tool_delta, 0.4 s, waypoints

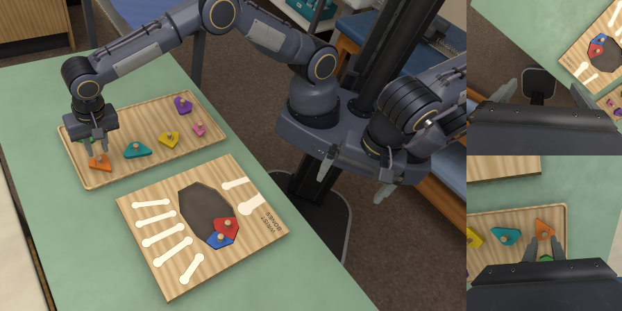R -231 717 582, 0 100 0, -85 0 -53, 26. L 326 548 414, 0 100 0, -94 0 35, 110. Base. Camera 787, 12 76 64, 99 -16 0

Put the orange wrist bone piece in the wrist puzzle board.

R501500534 L500500500500500500500 B500500500
